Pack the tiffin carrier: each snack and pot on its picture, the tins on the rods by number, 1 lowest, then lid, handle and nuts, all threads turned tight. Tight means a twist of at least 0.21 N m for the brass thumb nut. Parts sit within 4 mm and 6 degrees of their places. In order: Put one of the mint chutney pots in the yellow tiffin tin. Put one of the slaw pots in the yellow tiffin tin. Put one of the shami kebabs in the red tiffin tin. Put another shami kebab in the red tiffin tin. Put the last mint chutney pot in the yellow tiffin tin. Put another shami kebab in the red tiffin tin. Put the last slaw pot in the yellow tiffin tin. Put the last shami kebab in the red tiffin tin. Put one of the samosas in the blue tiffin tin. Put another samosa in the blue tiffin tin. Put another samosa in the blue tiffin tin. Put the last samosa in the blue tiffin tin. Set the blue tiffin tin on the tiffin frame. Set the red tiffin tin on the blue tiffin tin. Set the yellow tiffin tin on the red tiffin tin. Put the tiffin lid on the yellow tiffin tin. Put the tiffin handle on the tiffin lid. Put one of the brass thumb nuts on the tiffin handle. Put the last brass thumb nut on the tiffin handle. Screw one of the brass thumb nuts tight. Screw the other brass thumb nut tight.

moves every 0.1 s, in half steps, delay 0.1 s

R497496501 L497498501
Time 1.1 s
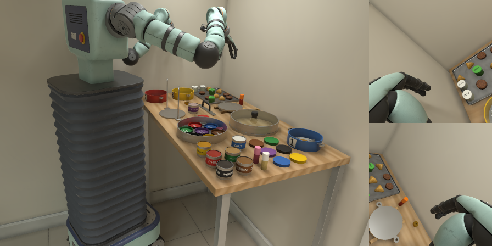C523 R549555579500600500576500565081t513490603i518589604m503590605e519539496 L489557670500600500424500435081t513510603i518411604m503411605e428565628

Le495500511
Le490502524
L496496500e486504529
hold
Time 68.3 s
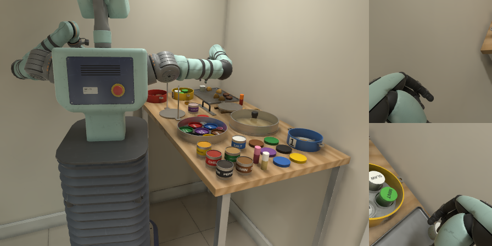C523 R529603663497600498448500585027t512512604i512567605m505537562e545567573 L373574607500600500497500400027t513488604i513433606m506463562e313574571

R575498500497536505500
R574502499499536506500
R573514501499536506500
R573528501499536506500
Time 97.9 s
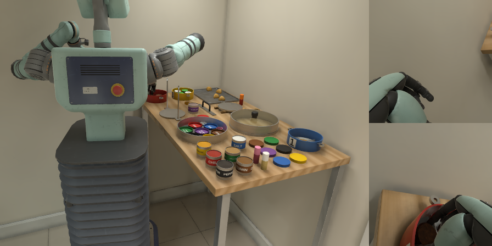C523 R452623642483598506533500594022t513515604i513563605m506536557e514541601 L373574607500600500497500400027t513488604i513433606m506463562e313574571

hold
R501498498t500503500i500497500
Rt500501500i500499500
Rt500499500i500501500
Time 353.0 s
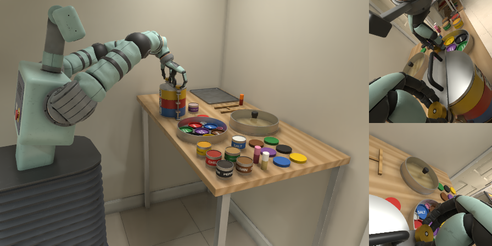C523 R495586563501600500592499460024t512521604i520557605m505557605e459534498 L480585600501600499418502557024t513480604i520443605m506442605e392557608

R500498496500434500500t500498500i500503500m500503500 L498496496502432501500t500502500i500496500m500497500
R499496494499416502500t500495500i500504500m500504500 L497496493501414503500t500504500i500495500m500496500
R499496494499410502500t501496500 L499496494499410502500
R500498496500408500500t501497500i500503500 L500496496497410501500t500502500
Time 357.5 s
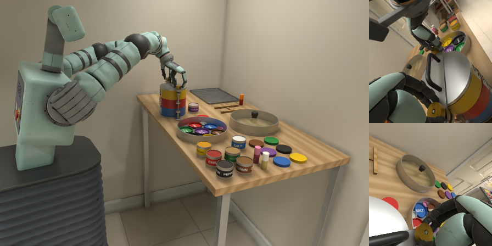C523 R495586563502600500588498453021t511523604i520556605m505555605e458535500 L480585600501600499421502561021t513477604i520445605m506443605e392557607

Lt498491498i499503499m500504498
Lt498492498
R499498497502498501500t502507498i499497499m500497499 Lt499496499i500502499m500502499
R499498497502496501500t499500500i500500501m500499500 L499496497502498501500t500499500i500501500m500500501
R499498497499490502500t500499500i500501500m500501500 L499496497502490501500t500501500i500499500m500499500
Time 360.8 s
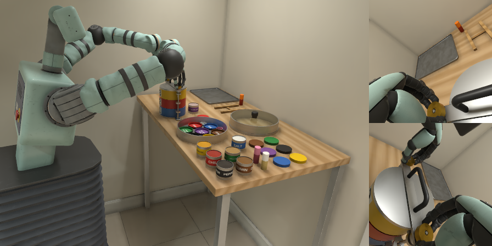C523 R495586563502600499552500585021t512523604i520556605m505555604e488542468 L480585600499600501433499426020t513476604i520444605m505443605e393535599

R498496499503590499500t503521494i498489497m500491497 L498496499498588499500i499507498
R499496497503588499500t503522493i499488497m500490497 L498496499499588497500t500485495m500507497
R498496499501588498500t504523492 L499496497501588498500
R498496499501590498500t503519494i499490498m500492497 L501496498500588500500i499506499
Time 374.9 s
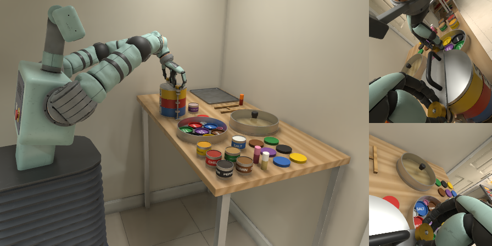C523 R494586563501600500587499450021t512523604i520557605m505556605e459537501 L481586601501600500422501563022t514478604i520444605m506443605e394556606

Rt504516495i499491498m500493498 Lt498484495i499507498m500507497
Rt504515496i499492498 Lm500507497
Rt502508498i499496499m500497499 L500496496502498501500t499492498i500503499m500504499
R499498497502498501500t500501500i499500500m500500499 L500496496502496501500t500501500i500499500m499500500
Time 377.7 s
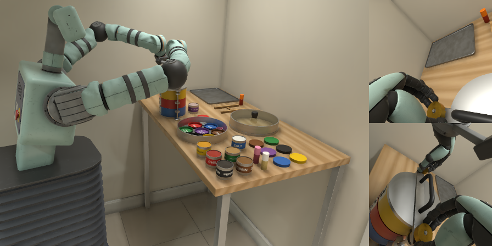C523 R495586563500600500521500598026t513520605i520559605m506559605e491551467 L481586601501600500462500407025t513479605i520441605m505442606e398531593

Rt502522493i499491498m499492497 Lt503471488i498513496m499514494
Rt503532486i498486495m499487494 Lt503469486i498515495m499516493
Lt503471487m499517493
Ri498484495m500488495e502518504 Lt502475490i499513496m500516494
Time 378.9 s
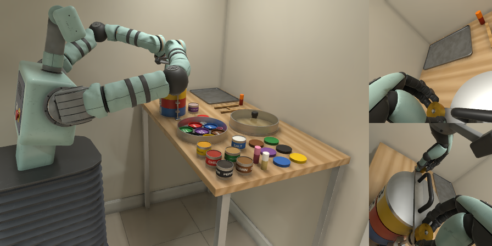C523 R495586563500600500528500596021t511523604i520557605m505556605e492555468 L481586600500600500456500410021t513477604i520444605m505443605e397531594

R497498498500560500500t503505499i499498500m500499500 L496498500500560500500
R497496498498580499500t503508498i499496499m500498499 L498498499500580500500t500491498
R497496501499588497500t503512497i499493498m499495498 L497496501501586498500
R497498501501590498500t503517495i499491497m499492497 L497496501499588497500t500488497i499504499m500507498
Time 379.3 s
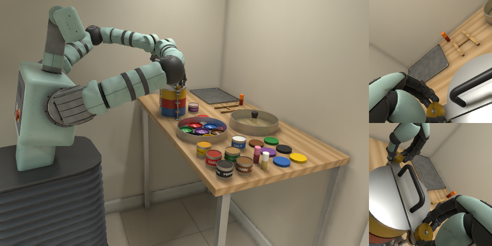C523 R494586563500600499570501571022t512523604i520557605m505557605e489548471 L481586600500600500419500442021t514477604i520444605m505443605e390536601

R498498499500590500500t503518495i499491498 L498498499500588500500t500486496i499505498m500508497
R499496497500590500500t504519494i499491498m500492498 L500496500501588498500t499485495
R499496497499588497500 L500496500499588497500i499506498m500509497
R499498497498588499500 L501496498500588500500t499484496
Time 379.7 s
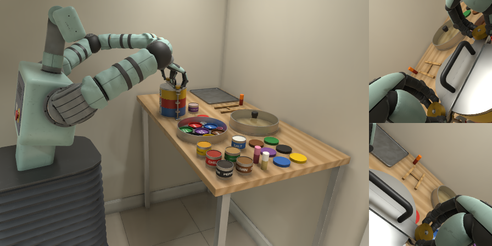C523 R494586563500600500598500519020t512523604i520557605m505556604e478539483 L481586601500600500400500497020t514477604i520444605m505443605e384546608

R502498497500590500500t503517495i499492498m500494498 L501496498500590500500t499484495e547538489
R502498497501582498500t502514496i499494498m500495498 L500496496498582499500
R499496497499548497500t502513497i499495499m500497499 L500496496498548499500t498485496
Rt503511497i499496499m500497499 L500498496500516500500t498487496i499505499
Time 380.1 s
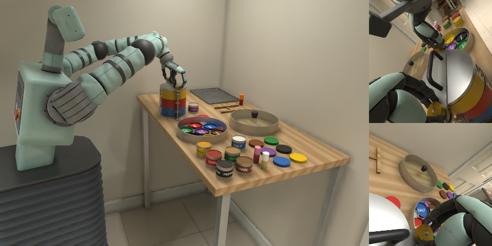C523 R494586564501600500587499451020t512523604i520556605m505556605e463539499 L481586601501600499421501561020t514476604i520444605m505443605e392554607

R499498494500502500500t504509498i499496499m500497499 Lm500508497
Ri499496499 Lt497488497m500507498
Rt503508498 Lt497489497i500503499m500506498
Rt502506498i499498499m500498499 Lt498493499i500502500m500504499
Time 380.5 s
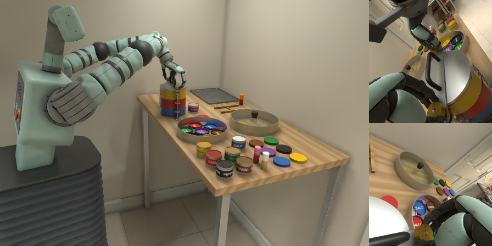C523 R494586563501600500586499449021t513522604i520557605m505556605e460540501 L481586601502600500423501564021t514477604i520444605m505443605e393555606

R500498496500498500500t500501500i500499500m500499500 L500496496500496500500t500498500i500501500m500501500
R500498496500492500500t500499500i500501500m500501500 L500496496500492500500t501500500i500499500m500499500
R500496496500484500500t500499500i500502500m500502500 L500496496499484502500t500501500i500498500m500498500
R500498496500468500500t500499500i500503500m500503500 L500498496499468502500t500501500i500498500m500498500
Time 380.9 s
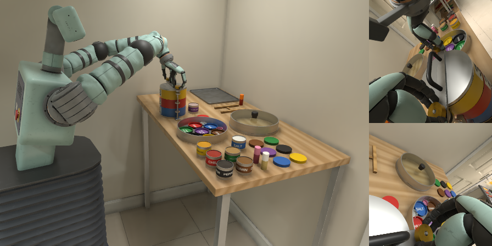C523 R494586563501600499588499453024t512520605i520557605m505557605e461540500 L481586601502600500420501560023t514479605i520443605m505442606e393555607

R500498496499440502500t500498500i500503500m500503500 L499498494499440502500t500502500i500497500m500497500
R499498494499418502500t500496500i500504500m500504500 L499496494500418500500t500504499i500496500m500496499
R499494494502410501500t500496500 L499494494500412500500t499504499
R499496494501406503500t501497500m500503500 L499496494497410501500i500497500m500498500e490450486
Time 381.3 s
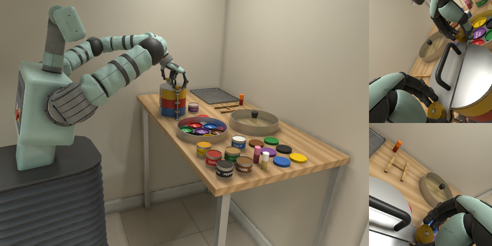C523 R494586563501600499600499500031t512517605i520561605m505561605e471537490 L481586601501600500401501515030t514482605i520440605m505439605e386550608

R499498497499408502500t501499500 L499496497497408501500
R499498497500408500500 L498496499498408499500
R499496497501406503500 L499496497500408500500
R499496497501408503500 L499496497499408502500
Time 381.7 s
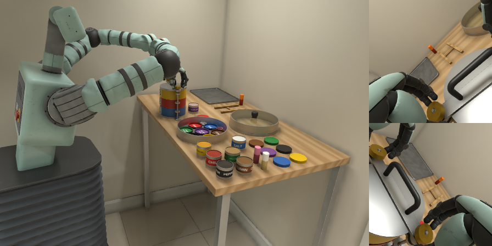C523 R494586563501600499576500565034t513516605i520562605m505563605e485544475 L481586601501600499414501448034t513484604i520438605m505437605e386539604

R500498496500408500500 L499496497499408502500e561462444
R499498497500420500500 L499496497500420500500
R498498499502456501500 L499496497502456501500
R498498499502486501500 L497496498502486501500
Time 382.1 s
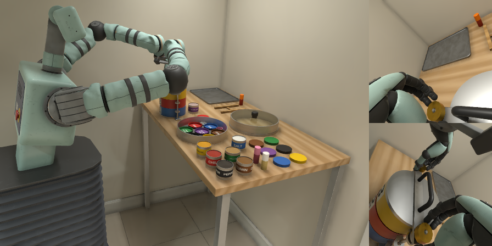C523 R495586563502600499524500597035t513516605i520562605m505563605e492555468 L481586601502600499460500408034t513484604i520437605m505437605e396530594

hold
hold
hold
R498498499t500502500 L501500498m500502500
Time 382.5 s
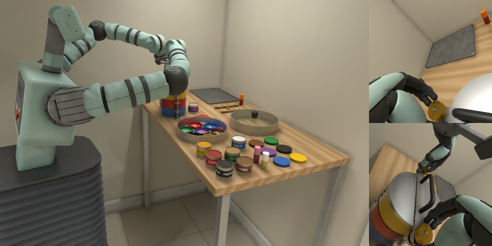C523 R494586563501600500522500598035t513516605i520562605m505563605e492556468 L481585601502600500462500407034t513484604i520437605m505437605e397530592

R499498502t500506500i500496500m501496500 Lt499496501i500504501m500505500
L500500500i500504501m500505500
R498496499500502500500t500505500i500496500m500496500 L498498499500502500500t499496500i500505500m500505500
R498496496500506500500t499500500i500496500m500496500 L497496498500506500500m500501500
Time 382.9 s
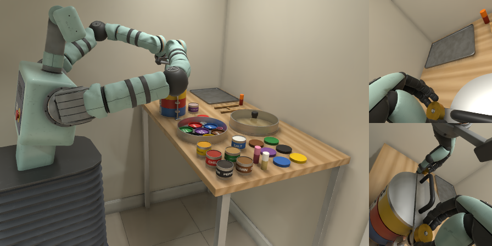C523 R494586564501600500522500598027t513520605i520559605m506559605e492556469 L482586601502600500462500408027t513481605i520441606m505441606e398530592

R498496496500510500500t500509498i500497499m500497499 L497496498500510500500t501492498i499506498m500504498
R498496499500520500500t502522493i499491498m500492497 L498496499500520500500t502482495i498509497m499509496
R498496499500534500500t504532486i498486495m499487494 L499496497500534500500t502480494i498510497m499511496
R496496500500558500500t504530487m499489495 L497496498501558498500
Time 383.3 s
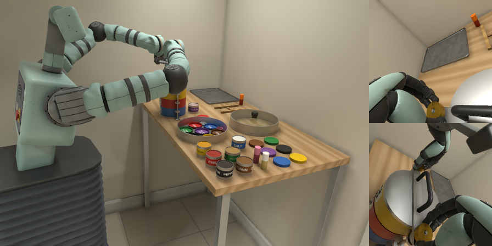C523 R495586563501600499534500594021t512523604i520556605m506556604e492555469 L481586601501600500451500413021t513477604i519445605m505443605e396531594

R497496501501580498500t505529488i498486496m499488496 L497496498501578498500t501481493i499510497m500511496
R497496501501588498500t505527489m500490496 L497496501500586500500t501482494
R497496501501590498500t506524491i498488497m500491497 L497496501501590498500t500484495i500509498m501510497
R500496500501590498500t506520494i499491498m500494498 L498496499501590498500t500483495e480546528
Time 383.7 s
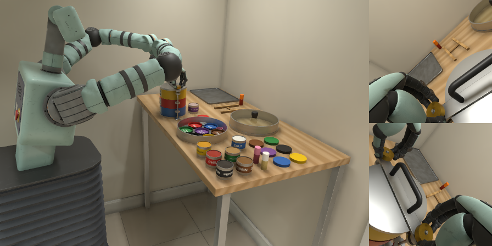C523 R494586563500600499581500559019t510524604i520556605m505555604e487546473 L481586601501600499411500455020t513477604i519445605m505443605e387538603

R500496500501590498500t506515496i499494498m500496499 L500496500501588498500i499509498
R500496500501590498500t505511498i499496499m500498500 L501496498501588498500t500484495i499508498m499509497
R500498500501590498500t505508498i499497499m501499500 L501496498503588499500t499488497i499505499m499506498
R501498498501590498500t505507499i500498500m501500500 L501496498503590499500t499491498i499503499m500505498
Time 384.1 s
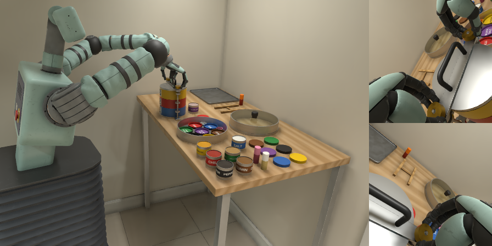C523 R494586563500600500600500495021t511522604i520556605m505556605e475538487 L481586601501600500402501521020t513478604i520445605m505444605e385548608

R499498497501584498500t505507499 L499498497501584498500t498494498i499502499m500503498
R499498497501552498500t504509498i500497499m500498499 L500498496500552500500t498496499i500501500m500502499
R499496497501518498500t504511497i499496499m500497499 L500496496500518500500t498497499
Rt504510498 L499496494502504501500t498493498i500503499m500504499
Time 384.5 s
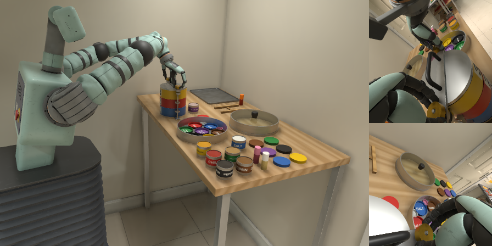C523 R494586564501600500586499449022t512522604i520557605m505557605e461541501 L481586601502600499423502564022t513478604i520444605m505443605e393556606

R499498497t504512497i499494499m500495499 Lt499487497i499506498m500506498
Rt504514496i499493498m500494498
Lt499486496m500507498
Rt505513497
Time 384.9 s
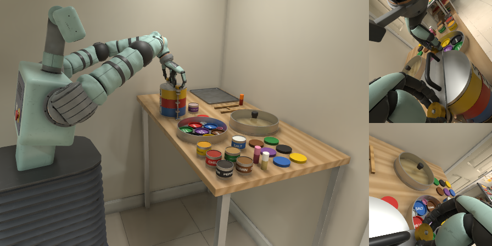C523 R494586564502600500586499449021t512523604i520557605m505557605e461541501 L481586601502600500424502565021t513478604i520445605m505443605e394556606

hold
hold
hold
R499498497500498500500t504511497i499494498m500496498 L499496497500498500500t499488497m500505498
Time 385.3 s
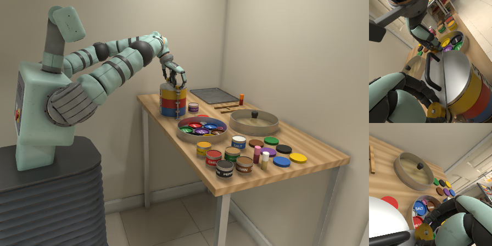C523 R494586564502600500586499449021t512523604i520557605m505556605e461541501 L481586601502600500424502565021t513478604i520445605m505444605e394556606

R499498497500494500500t501505499i500498499m500498499 L499496497500494500500t499495499i500502500m500502499
R499498497500486500500t500499500i500501500m500501500 L501496498500486500500t500501500i500499500m500499500
R499498497500474500500 L501496498500474500500t500501500m500499500
R500498496499446502500t500498500i500501500m500502500 L499498497499446502500t500501500i500498500m500498500
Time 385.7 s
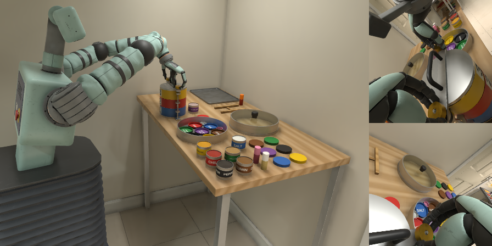C523 R494586564502600500590498456024t512522605i520558605m505558605e462540500 L481586601502600500418502558023t513480604i521444605m505443605e393555607

R500498496499420502500t500498500i500502500m500502500 L499498497499420502500t500502500i500498500m500497500
R499496494500410500500t500495500i500505500m500505500 L499496494498412499500t500504500i500495500m500495500
R499496494500408500500t500495500i500503500m500504500 L497494493498410499500t500505500i500495500
R499496497499408502500t501496500m500502500 L499496494498410499500t500503500e503448481
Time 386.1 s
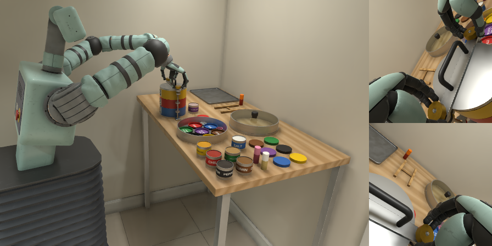C523 R494586564502600500599498514031t512518605i520561605m505561605e475538487 L481586601501600500400501502030t513482604i521440605m505439605e385549608

R499496497499408502500t501498500 L499496497498408499500t500501500
R500498496499408502500 L499496497497408501500
R500498496499408502500 L501496498497408501500
R499498497499408502500 L501496498499408502500
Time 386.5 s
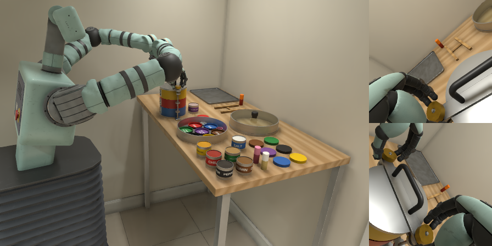C523 R494586564501600499566500575034t513516605i520562605m505562605e487546473 L481586601502600499422501438034t513484604i521438605m505437605e387538603

R501498498500414500500 L499496497499414502500
R501498498502446501500 L497496498502446501500
hold
hold
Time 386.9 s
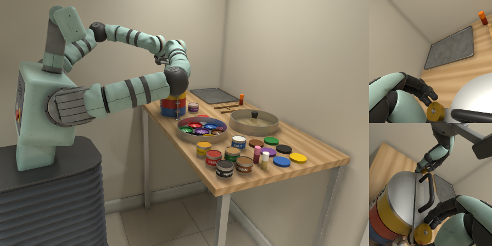C523 R495586563502600500522500598034t513516605i520562605m505562605e492556468 L482586601502600500461501408034t513484604i521438605m505437605e397531594

hold
hold
hold
Rt500506500i500496500m500496500 Lt500495500i499505500m500505500
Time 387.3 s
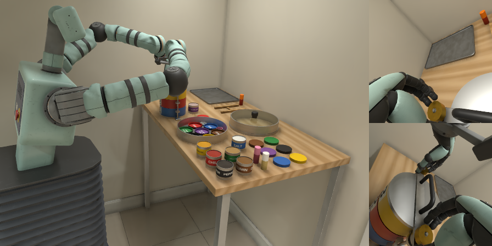C523 R494586564501600500522500597034t513516605i520562605m505562605e492557468 L481586601502600500461501408034t513484604i521438605m505437605e397531594

R499498497
Ri500496500m500496500 Lt500495500i500505500m500505500
R498498499500502500500t500501500 L498496499498502499500t500498500i500501500m500501500
R498498499500506500500t501509498i500497499m500497499 L499496497498504499500t500491498i500504499m500505498
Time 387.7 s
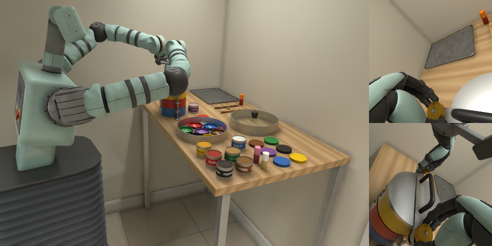C523 R495586563501600500523500597025t513520605i520558605m505558605e492557468 L481586601502600500461501408025t513480604i520442605m505442606e397531593

R498496499500510500500t502523492i499490497m499491496 L498496496500510500500t502479493i499510497m500511496
R499496497501520498500t503527490i499489497m499489496 L497496498502522501500t503468487i498516495m499516493
R498496499501534498500t503528489i499488497m500490496 L498496499503534499500t503472488i498514495e482510517
R497496501500558500500t503529488i498486496m500490496 L498496499501556498500t501476491i498513496m499515494
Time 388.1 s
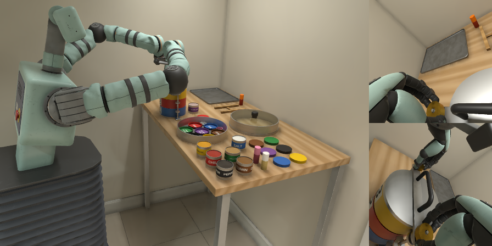C523 R495586563501600500531500595020t513523604i520557604m505555604e492555468 L481586601502600500453500412020t514476604i520445605m505443605e396532595

R497496501502578501500t503529487m500489495 L497496501500578500500t501479492i498510497m500512495
R497496501501588498500t503525490i498488496m500491496 L496496502500588500500t500482494i498508498m501511496
R498496499501590498500t504521492i498491497m500493497 L497496501501588498500t499485495i499506498m501509497
R500496500501590498500t504517494i499493498m500495498 L499496502501588498500t498489497i499505499m501507498
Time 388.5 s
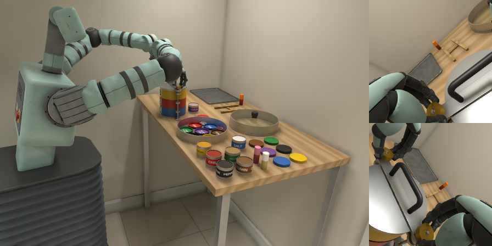C523 R494586563501600500581499559020t511524604i520556605m505556604e487547474 L481586601501600499410501456019t515476604i520445605m505443605e387539604

R500496500501590498500t504514496i499495499m500496499 L500496500501590498500t497491497i499504499m500506498
R500496500501590498500t503512496 L500496500501590498500t497493498i499502499m500505498
R501496498501590498500t503512497 L500496500501588498500t497494499i500502500m500504499
R501496498501590498500m500496499 L500498500501588498500e546536491
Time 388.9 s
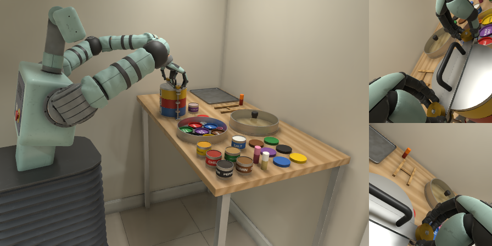C523 R494586564501600500600499495021t512523604i520557605m505556604e475539487 L481586601501600500402501522021t514478604i520445605m505443605e385549608

R499496497501582498500t504513497 L501498498501582498500t497489497i499504499m500507498
R499496497501550498500t504515496 L502496497501552498500t497490497
R500496496500518500500t504517495i498492498m500493498 Lt497493498i499503499m500505498
Lt497494498
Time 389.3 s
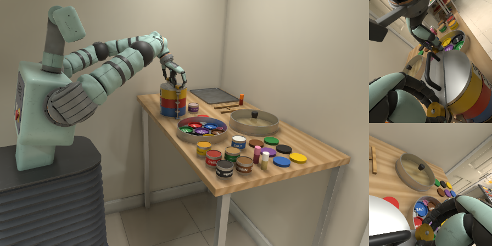C523 R494586564502600500586499449021t512523604i520556605m505556604e461541501 L481586601503600500423502564021t514477604i520445605m505443606e393555606

Lt498493498m500505498
Rt503512497i499494499m500495499 Lt498494499i500502500m500504499
R500496496501498498500t501504499i500498499m500499499 Lt500498500i500501500m500501500
R500498496500494500500t500499500i500501500m500501500 L500498496499496502500t500501500i500499500m500499500
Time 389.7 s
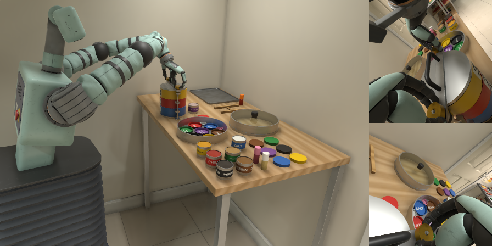C523 R494586564502600500586499449021t512522604i519556605m505556605e461541501 L481586601503600500424502564022t513478604i520445605m505443606e393555606

R500498496500486500500t500499500i500502500m500502500 L500498496499486502500t500501500i500498500m500499500
R500496496500472500500t500499500i500503500m500502500 L499496497500472500500t499501500i500497500m500498500
R500496496499446502500t500499500i500503500m500503500 L499496497500446500500t500502500i500497500m500497500
R500498496499420502500t500498500i500504500m500504500 L499496494499420502500t499504500i500496500m500495500
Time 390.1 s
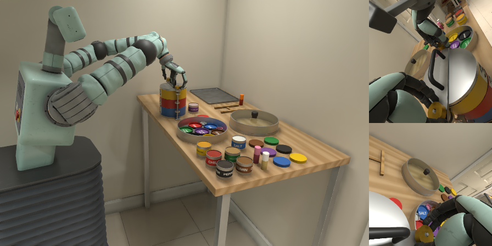C523 R495586564502600500594498465026t512519605i520559605m505558604e464539498 L481586601502600500414502550026t514480605i520443605m505442606e391554607

R499496494500410500500t500498499i500502500m500503500 L497496493497410501500i500496500
R499496494500408500500t500498499 L499496494497410501500
R498496496499406502500t500498500 L499496497497410501500i500498500
R499498497499406502500i500501500m500501500 L499498497498408499500
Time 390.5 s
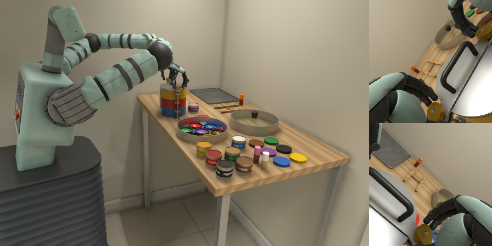C523 R494586563502600500595498531032t512517604i520561605m505561604e479540483 L481586601501600499401501485033t513484605i520438605m505437606e384546608

R501498498499408502500m500501501 L499496497498408499500e534454465
R499498497499408502500 L499496497497408501500
R500498496501408503500 L499496497497408501500
R502496497502414501500m500501500 L499496497500414500500e559466443
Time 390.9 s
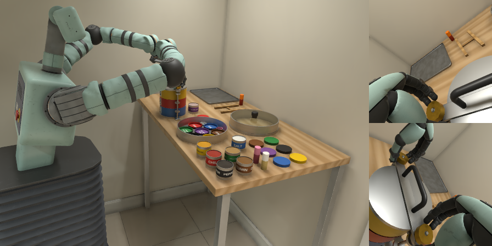C523 R494586564501600499552500585034t512516604i520562605m505562605e489550471 L481586601502600498434500425034t513484605i520438605m505437606e389535601

R501496498502446501500 L499494497500446500500
hold
R496498500500498500500
hold
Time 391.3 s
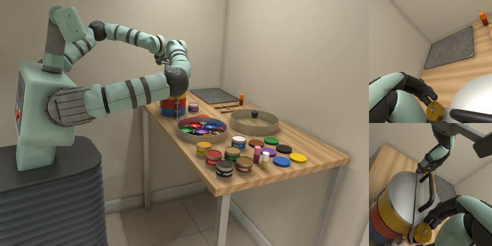C523 R495586563501600500522500598034t512516604i520562605m505563605e492557468 L482586601503600499461500408034t513484605i520438605m505437606e397530593

hold
hold
R497498498t501505500i500496500m500495500 L501498498502500504500t500494500i500505500m500506499
L500498500503500507500
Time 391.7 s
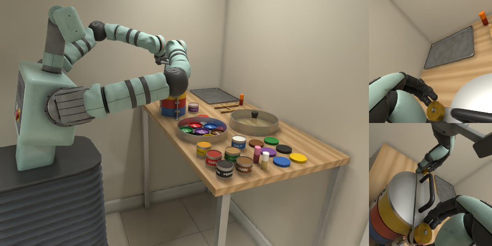C523 R495586563501600500522500598034t512516604i520562605m505563605e492557468 L482586601503600499461500408034t513484605i520438605m505437606e397530593

Rt500505500i500496500m500495500 L498498499501500506500i500505500m500506500
R498496499500502500500t500504500i500496500m500496500 L498496499501502503500t500497499i500501499m500501499
R498496499500504500500t501510498i500496499m500495498 L498496499500506500500t501487496i499505498m500506497
R497498498500510500500t502524492i499489497m499489496 L497496498500510500500t501483495i499507498m500508497
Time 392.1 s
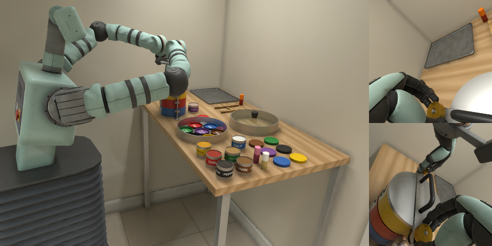C523 R494586564501600500523500597025t513520604i520558605m505557605e492557468 L482586601499600500460500408024t513479605i520443605m505442606e398530592

R497498498500522500500t504534484i498484494m499485492 L497496498501520498500t501482494m499508497
R498496499500534500500t504530487i498486495m499487494 L498496499501534498500t501479492i499509497m499511496
R497496501501556498500t505528488i498485495m500487495 L497496501500556500500t501479492i499510497
R497496501501578498500t505525491i498486496m500490497 L497496501500576500500t501478492i498511497m500513495
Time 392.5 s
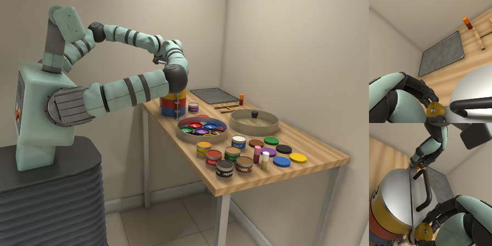C523 R495586563501600500543500590019t511524604i520556605m504554604e491555469 L482586601499600501441500419020t514476604i520444604m505442605e395532595

R497496501502588501500t505521492i498489497m501492497 L497496501498584499500t501476491i498512497m500514495
R497496501503590499500t504516495i498492498m501494498e456448555 L497496501498586499500
R497496501501592498500t504512497i499494499m501496499 L499496502500588500500m500513496
R497496501501592498500t504509498i499496499m500498499 L499496502500588500500t500479492i499509497m500510496
